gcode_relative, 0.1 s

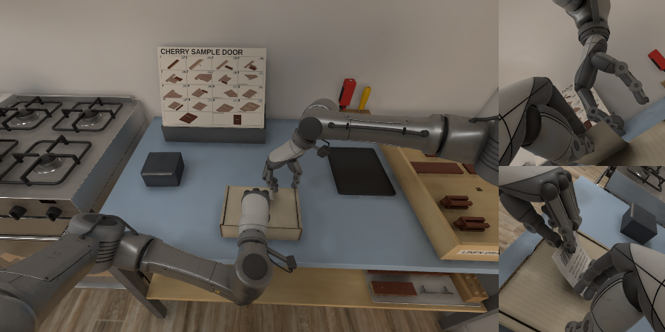R 608 -66 126, -10 -20 -97, 0 98 -20, 37, tips 14 24 134, 25 77 136, 7 77 135, -11 79 131. L 549 5 132, 76 2 -65, -65 -2 -76, 0, tips 18 -44 134, 18 -56 135, 7 -48 68, -11 -47 60. Base. Camera 138 5 668, 71 5 -70, 7 -100 0

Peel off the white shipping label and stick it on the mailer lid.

T1 G91 G1 X-1.3 Y9.1 Z-5.7 A0.0 B0.0 C0.0 S36.7
T2 G91 G1 X-2.7 Y0.3 Z-6.2 A0.1 B-0.3 C-0.3 S0.0
